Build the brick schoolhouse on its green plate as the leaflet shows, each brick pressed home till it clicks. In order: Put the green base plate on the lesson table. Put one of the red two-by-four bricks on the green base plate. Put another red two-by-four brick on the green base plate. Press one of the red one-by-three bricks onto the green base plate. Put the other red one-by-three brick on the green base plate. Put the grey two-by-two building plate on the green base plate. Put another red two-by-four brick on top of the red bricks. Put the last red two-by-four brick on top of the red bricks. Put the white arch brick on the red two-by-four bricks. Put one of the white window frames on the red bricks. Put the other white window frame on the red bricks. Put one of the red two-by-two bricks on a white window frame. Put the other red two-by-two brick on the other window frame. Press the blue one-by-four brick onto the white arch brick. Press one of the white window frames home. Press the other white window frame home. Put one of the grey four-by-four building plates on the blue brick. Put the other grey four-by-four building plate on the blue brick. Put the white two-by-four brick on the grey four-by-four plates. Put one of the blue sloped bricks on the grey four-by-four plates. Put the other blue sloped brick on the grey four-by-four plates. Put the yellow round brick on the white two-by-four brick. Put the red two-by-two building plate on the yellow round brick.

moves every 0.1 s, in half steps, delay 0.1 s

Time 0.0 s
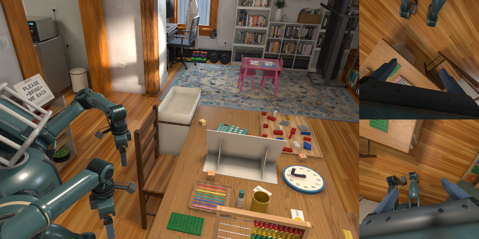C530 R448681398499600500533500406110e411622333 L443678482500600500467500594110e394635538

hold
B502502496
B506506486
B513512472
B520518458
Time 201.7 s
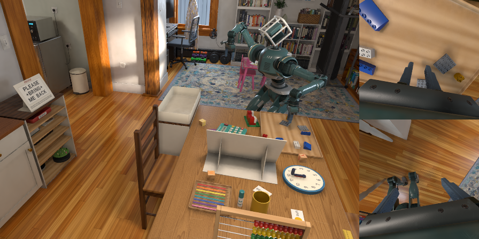C530 R623681871501600500466500594110e659621936 L705735663499600500513500599030e765674709

L591526466
L581530468500504500500e522508515
L566532474
L549526482500502500500
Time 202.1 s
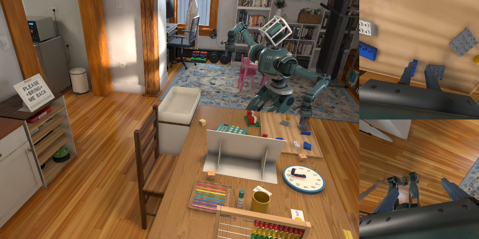C530 R623681871501600500466500594110e659621936 L725740656500600500517500599030e772675714

L534518488
L515512494
L504510499
hold
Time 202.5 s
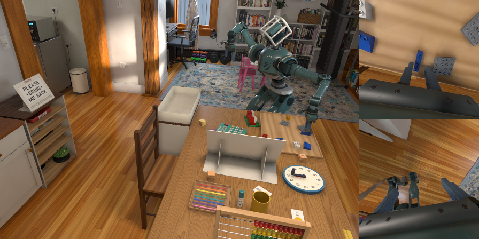C530 R623681871501600500466500594110e659621936 L733744653500600500517500598030e774675715

hold
hold
L499512496
L497524494
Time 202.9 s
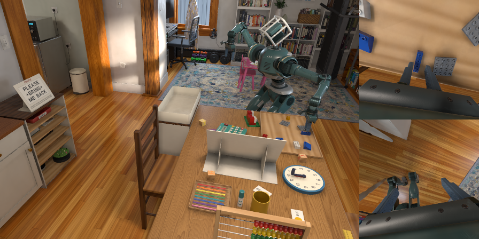C530 R623681871501600500466500594110e659621936 L733745653500600500517500598030e774675714

L499532496
L500532500
L500524500
L500512500500502500470
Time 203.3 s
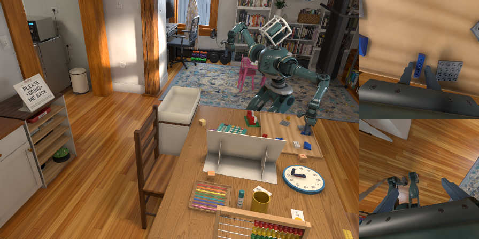C530 R623681871501600500466500594110e659621936 L732752652500600500517500598030e772675713

hold
hold
L500498500
hold
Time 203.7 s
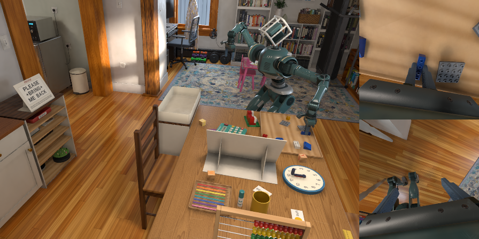C530 R623681871501600500466500594110e659621936 L732752652500600500518500598015e771675713

hold
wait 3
L498480500500498500500
L496460501
L485442510500490500500e511506508
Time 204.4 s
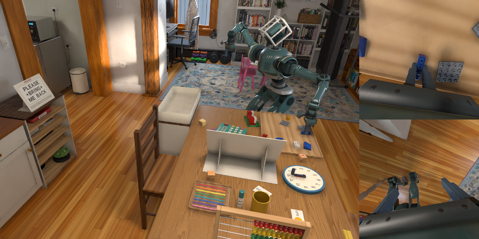C530 R623681871501600500466500594110e659621936 L732751652500600500518500598014e771675713

L470434516500482500500
L454442524500474500500
L445458531500468500500
L439472534500464500500
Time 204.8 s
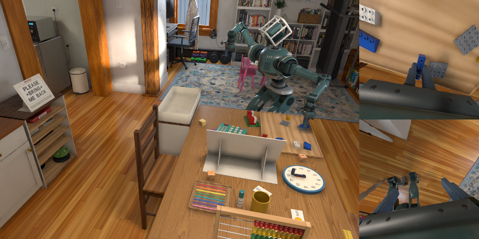C530 R623681871501600500466500594110e659621936 L726738656500600500505500600014e773675714

L437484534500464500500
L437492534500464500500
L439498534500464500500
L439500532500464500500
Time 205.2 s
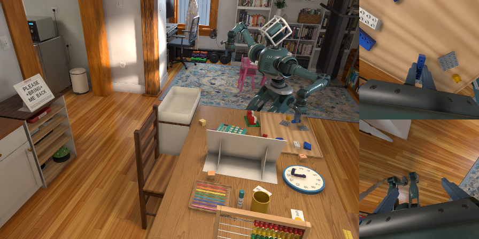C530 R623681871501600500466500594110e659621936 L713733663500600499479501598014e770674712

L439500532500464500500
L439500534500464502500
L439500534500464502500
L439500534500464500500
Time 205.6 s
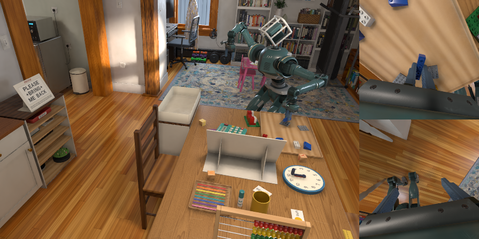C530 R623681871501600500466500594110e659621936 L699733670500600499453501588014e764673709

L437500534500462500500
L439500532500464500500
L439500532500464502500
L439500534500464502500
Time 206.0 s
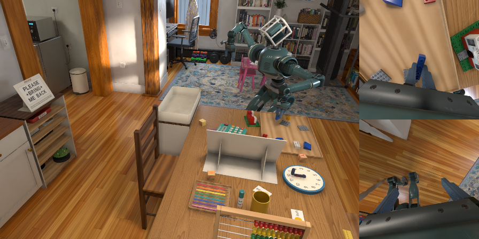C530 R623681871501600500466500594110e659621936 L686733677500600500431501572014e756672705

L439500534500464500500
L439500532500464500500
L439500532500464500500
L439500534500464502500
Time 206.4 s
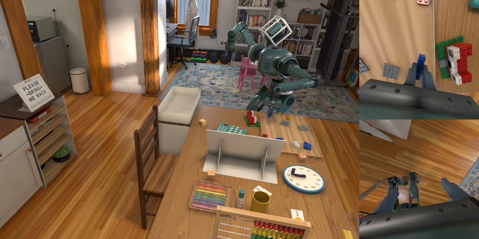C530 R623681871501600500466500594110e659621936 L673733685500600500414500551014e746672702

L441500533500464502500
Re500502500 L441500533500464500500e444492495
L439500532500464500500
L446500529500468500500
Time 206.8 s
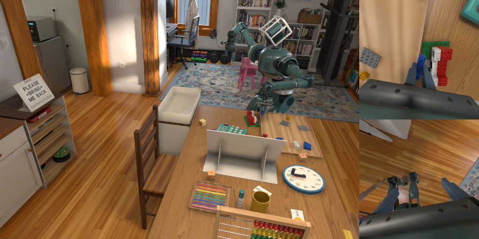C530 R623681871501600500466500594110e659621936 L659733692500600500403500526014e734671700

L456502524500474500500
L467500518500480502500
L476500513500486502500
L489502507
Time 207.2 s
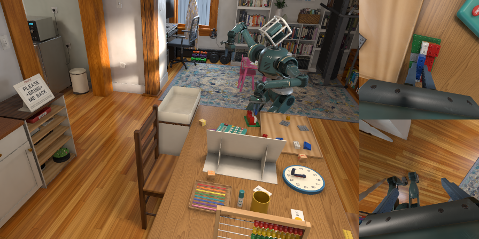C530 R623681871501600500466500594110e659621936 L649733698500600500400500506014e724670700

L498504502500498500500
L500504500
hold
hold
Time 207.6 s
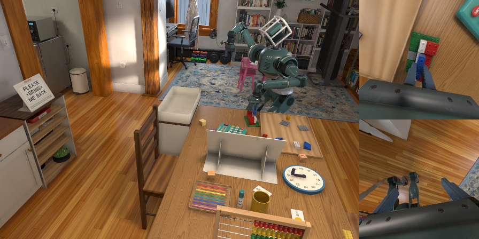C530 R623681871501600500466500594110e659621936 L648734698499600500400499503014e723670700

hold
hold
L502504498494500499500
L502506498486500500500
L502506498484500500500
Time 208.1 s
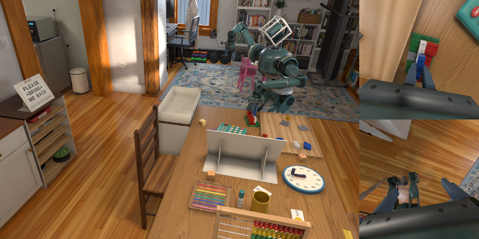C530 R623681871501600500466500594110e659621936 L648735698500600496400500503014e723670700

L502506500486502500500
L502508500490502501500
L500512500
L500510500
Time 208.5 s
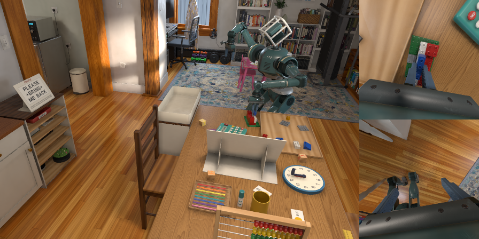C530 R623681871501600500466500594110e659621936 L648736698499599487400500503014e723671700

L500506500
L499502504
L501500506
L499500504504500501500
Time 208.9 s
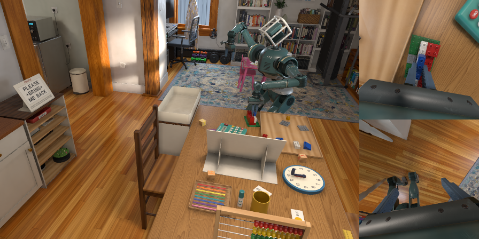C530 R623681871501600500466500594110e659621936 L648738699499599487400500503014e723671700

L500500502506500499500
L500502500510500499500
L500504500514500500500
L500506498514498500500
